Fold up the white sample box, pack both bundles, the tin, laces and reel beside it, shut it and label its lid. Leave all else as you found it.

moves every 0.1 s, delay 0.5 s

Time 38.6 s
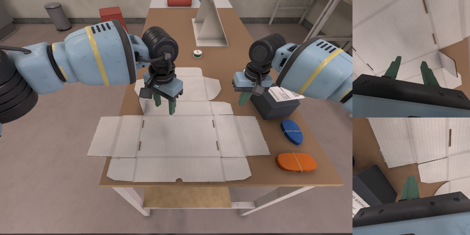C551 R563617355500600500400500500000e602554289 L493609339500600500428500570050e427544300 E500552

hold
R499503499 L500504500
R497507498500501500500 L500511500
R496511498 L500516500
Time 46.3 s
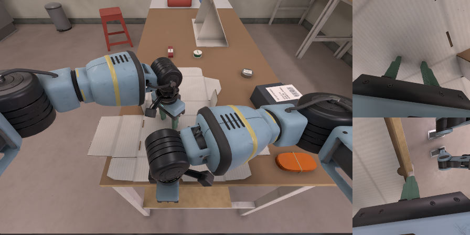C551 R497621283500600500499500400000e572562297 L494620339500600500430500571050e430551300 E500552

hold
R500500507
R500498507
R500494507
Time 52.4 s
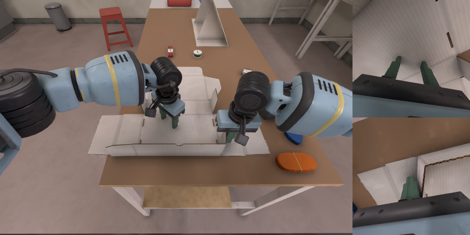C551 R540617319499600499400499501000e608561284 L494620340501600501430500571050e429551300 E500552

R489501484500500508500
R493501488500500505500
R497500494
hold
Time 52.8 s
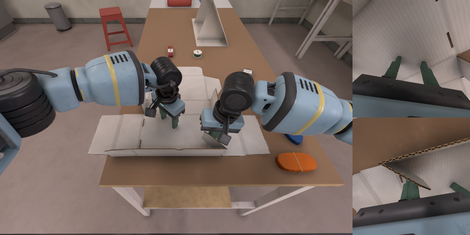C551 R527617316484599500401484501000e606564284 L494620340501600501430500571050e429551300 E500552

hold
R501501502499500501500
R506499509500500502500
R512496518500499503500
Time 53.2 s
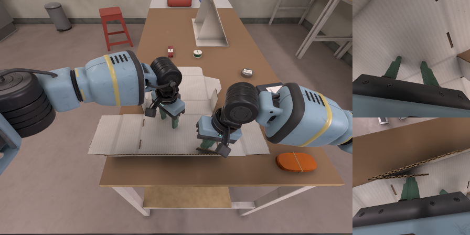C551 R522617310475597501403475501000e608567282 L494620340501600501430500571050e429551300 E500552

R514494526500499504500
R514493532501498504500e505492499
R510492538502495504500e498492504
R506493539502493504500e492494508
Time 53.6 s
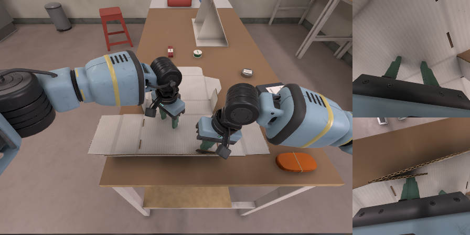C551 R523617311474596500404474501000e609567281 L494620340501600501430500571050e429551300 E500552

R502496525501495502500
R501498510
R500500502
hold
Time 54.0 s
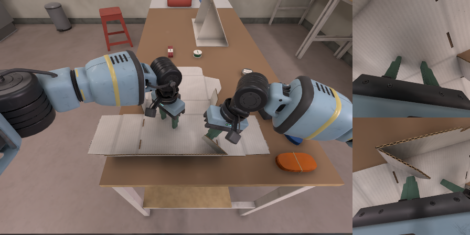C551 R529614322468595501405468498000e611564281 L494620340501600501430500571050e429551300 E500552

hold
hold
hold
hold
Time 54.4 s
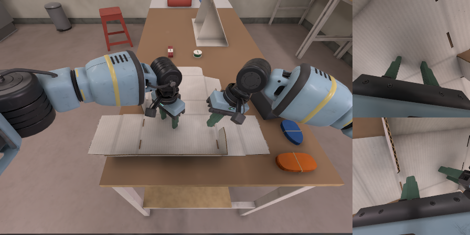C551 R530612331466594500406466492000e609563283 L494620340501600501430500571050e429551300 E500552

hold
R500501500500500500540 L495484496499496501460
R500501500500500500540 L490457493499491501460
R499500500500500500540 L487439490501487500460
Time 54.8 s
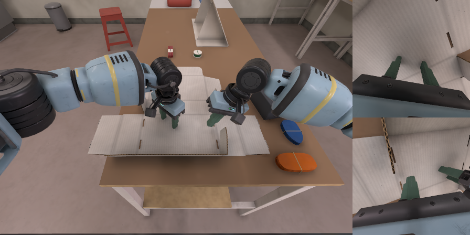C551 R530613331466594500406466492000e609563283 L494620340501600501430500571050e429551300 E500552

R498500500501499499534 L482444480500484500471
R492502504502491496500 L475463464500481499500e461478491
R484504509503482492500 L468483450500479500500e451486485
R477505512504476488500 L464494443499479500500e452493482
R475505514505473486500 L464497442499478500500e453495479
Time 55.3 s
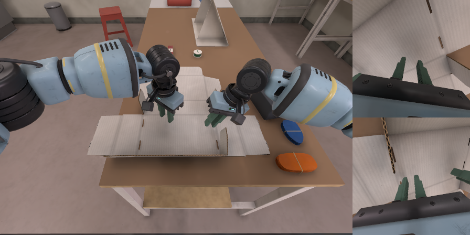C551 R530613331466594500406466492031e609563283 L490605337500600501422500563015e424543299 E500552

R475506514505472486500 L465502442499478500500e456498477
R475506514505472486500 L466509445499479500500
R480508511504478489500 L473531459499484500500
R487512507503486493500 L481551475499489500500
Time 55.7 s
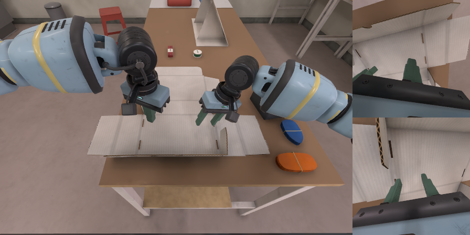C551 R524614334476597497408477469050e598561289 L478595318500600501407500537000e405536294 E500552

R495516505502493496500 L488549487499493500500
R499517502 L491535495499496500500
R500511500 L486520508
L481510522e488497491
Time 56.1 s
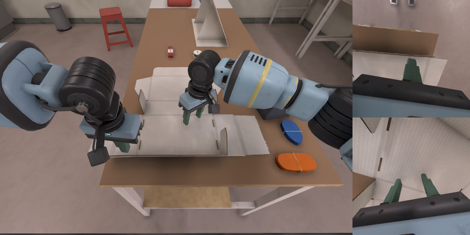C551 R513618340498600499426498433050e579558297 L463604295500600501400500507000e389539285 E500552

L482503533e493495495
L489500537e499497500
L499500538e509499508
L509500536e517500514
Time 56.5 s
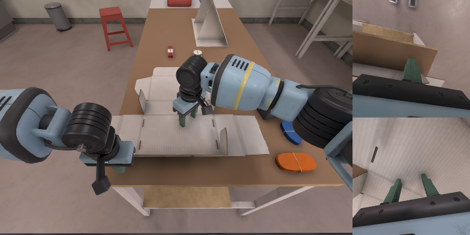C551 R512621342500600500429500430050e575559298 L457617295500600500400500501000e384548281 E500552

L519500532e523500518
L526500527
L532500518500499498500
L535500509500499496500
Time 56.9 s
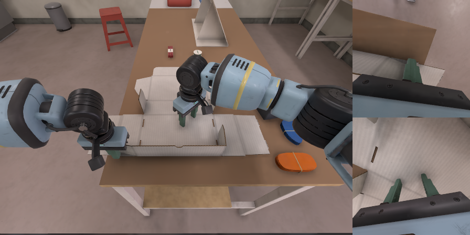C551 R512621342500600500429500430050e575559298 L454617308500600500400500502000e384546281 E500552

L534501500501500492500
L532501493501500489500
L527501486500500487500
L522500482500500488500
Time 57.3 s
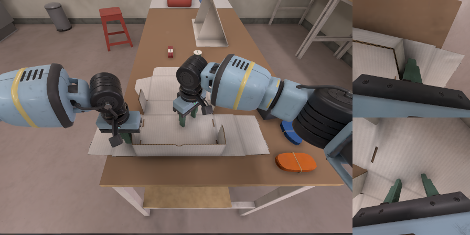C551 R512621341500600500429500430050e575559297 L464617319501600500400501501000e395547289 E500552

L515501482500501490500
L509501485499500493500
L505501491499500496500
L502500497
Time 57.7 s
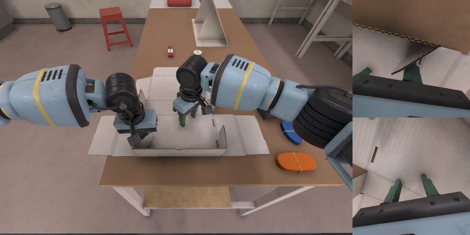C551 R512621341500600500429500430050e575559297 L478617317515599500401515501000e398551290 E500552

hold
hold
hold
hold
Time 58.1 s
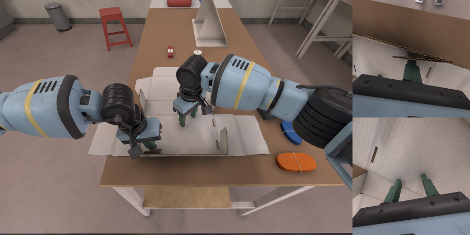C551 R512621342500600500429500430050e575559297 L483617310526597500403526501000e396554289 E500552

L499501502
hold
hold
L500501501
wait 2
R501491499500501501460 L491498510
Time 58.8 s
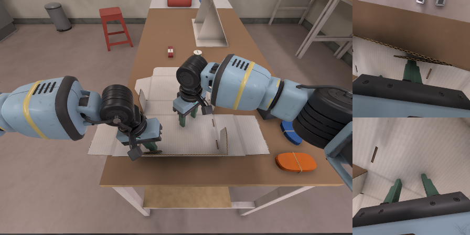C551 R512621342500600500429500430050e575559297 L483617310526597500403526501000e395554288 E500552

R506476499500504501460 L481496519
R528474498500515500460e530487497 L475493522500500501500e489490494
R552486494500527500467e548493490 L472493520500500503500
R565495494500532500500e556498483 L467491520500500506500
R566498493499532500500e554499479 L459490519500500509500
R564498491499527500500e552499475 L450493515500500510500
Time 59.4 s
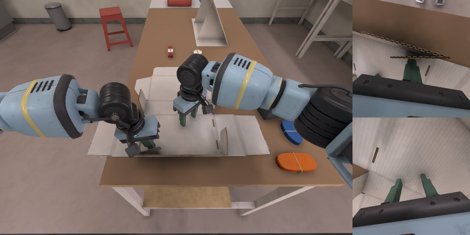C551 R513616341500600500427500432033e577557297 L479616314526596500404526501000e393553286 E500552

R564499487499521500500e550498471 L444496512500500509500
R563500484500515500500e547498468 L441498509500500508500
R562501483500511500500e544496465 L440500508501500508500
R561503483499509500500 L441504507500500507500
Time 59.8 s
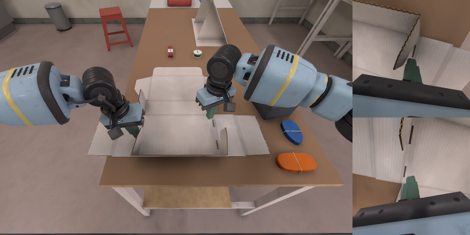C551 R541612338500600500403500474000e599555291 L461612323516599500401516501000e388547284 E500552

R556506485499507500500 L447507506500500506500
R541516490500504499500 L461516503500500504500
R525521496500502499500 L476521501
R512515500 L488515501
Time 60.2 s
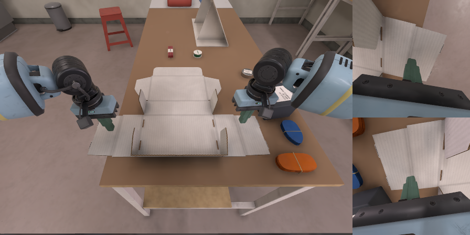C551 R565612332500600500400500494000e620554277 L439612327506600500400506501000e379544277 E500552

R504505500
L500500500
hold
hold
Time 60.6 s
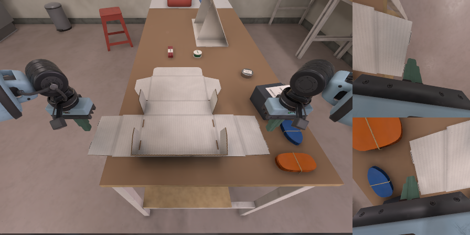C551 R584618327500600500400500501000e629555266 L422617329501600500400501501000e374546271 E500552

hold
L501500500
R499499500 L501499499
hold
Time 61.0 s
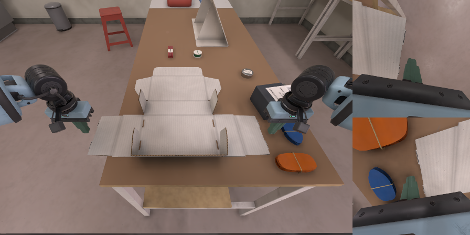C551 R585619327500600500400500501000e630555265 L421619329501600500400501501000e373546270 E500552

hold
hold
R495504500 L505505499
R491507499 L509509497500499501500
R492508499 L509510498
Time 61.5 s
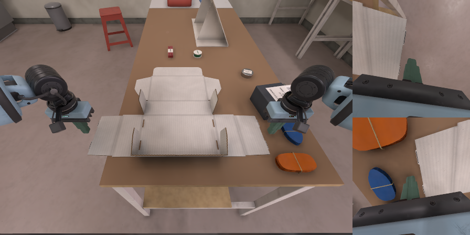C551 R584619327500600500400500501000e630555265 L421618328501600500400501501000e373546270 E500552

R494506500 L506507499500500500500
R493503500 L507504500
R492500500 L508501500
R495498500 L505497500
R496496500 L504494500
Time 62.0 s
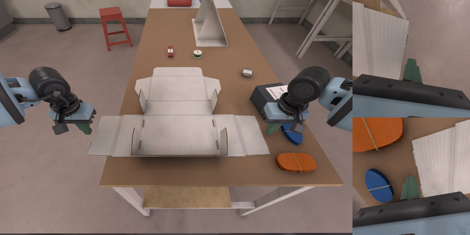C551 R582621327500600500400500501000e629556266 L423621328500600500400500501000e375548272 E500552

R496491500 L504490500
R495487500 L505487500
R493485500e500491503 L507484500
R491483500 L509483500
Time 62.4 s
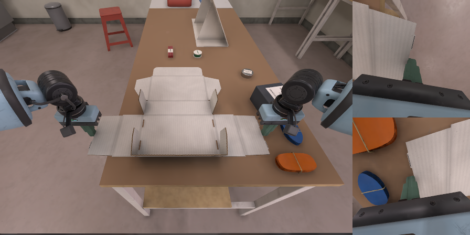C551 R580621327501600500400501501000e628557267 L425622328499600500400499501000e376548273 E500552

R487480500 L513481499e503491504
R482479500 L517479499e505490506
R477481500500499503500 L522480499500501498500e507491508
R474484500500499504500 L525484500500501497500
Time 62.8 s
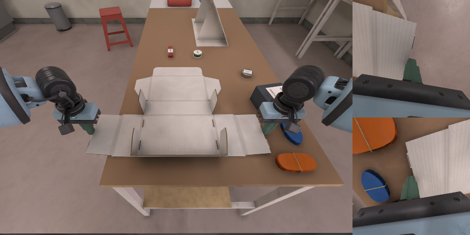C551 R579618327501600500400501501000e628555268 L426618328499600500400499500000e376546273 E500552

R471489500500499506500 L528489500499500494500
R470495500500500509500 L529495500499501491500
R470501500500500511500 L529499500499501490500
R473502500500500510500 L527500500500500490500
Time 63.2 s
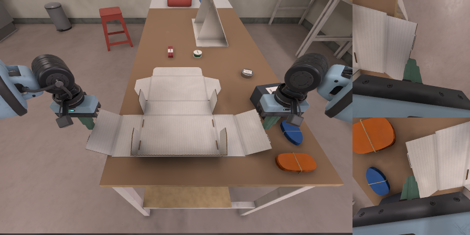C551 R575609327502600500400502502000e626552271 L430609328499600500400499500000e377542275 E500552

R483501500500499507500 L517501499500500493500
hold
hold
hold
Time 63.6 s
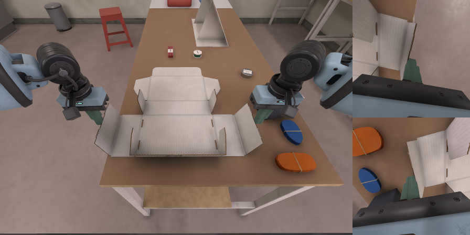C551 R564604327492600500400492501000e623552274 L442604328508600500400508501000e380542278 E500552

R511494500500500507535 L487494500500500493535
R521489500500500514500 L474489499500500486500
R522490500501500517500 L472491499500500483500
R518496500500500517500 L479497499500500483500
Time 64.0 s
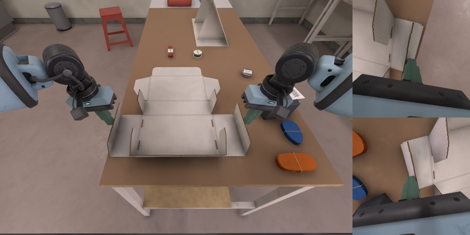C551 R558604327484599500401484501000e623553274 L447604327516599500401516501000e381544278 E500552

R515502500500500517500 L484502501500500483500
R514504500500500517500 L486503501500500483500
R513504500500500516500 L487504500500500483500e490505484
R512504500500500515500e508503486 L488504500500500485500e492505485
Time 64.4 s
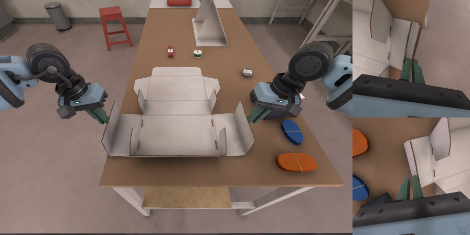C551 R564601327468595500405468500030e629554266 L439601327532595500405532501028e372545269 E500552

R508503500500500510500 L492503500500500491500
L497501500
L500500500500500499500
hold
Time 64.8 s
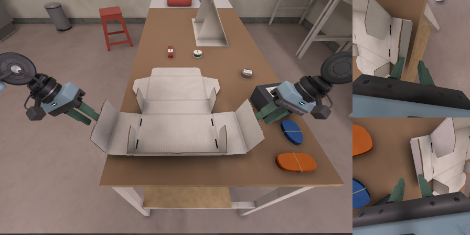C551 R570602327448585500415448501035e634556258 L434602327552585500415552501035e366548260 E500552

L500501500
R500501500500500501500
R500507499500500508500 L500506499500500496500
R500514498501500514500 L500511498500500492500
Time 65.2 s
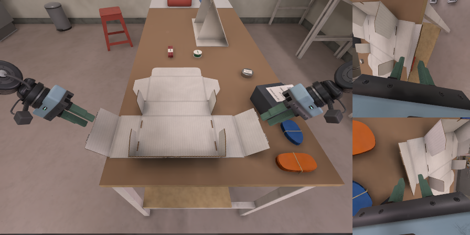C551 R573603327438579500421438501035e636556255 L431603327561579500421561501035e365549258 E500552

R497518498501500513500 L503515498500500492500
R491517499500500510500 L508516499500500495500
R485517500 L513517499500500497500
R483516500500500502500 L515517500
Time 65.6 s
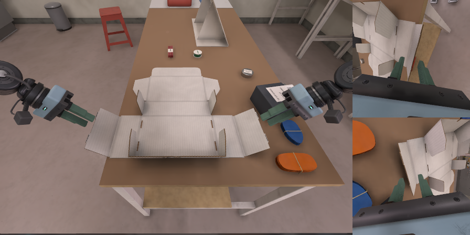C551 R572604327435576500424435501035e636557255 L431604327564577500423564501035e365550258 E500552

R489510500 L510511500
hold
R500500500
hold
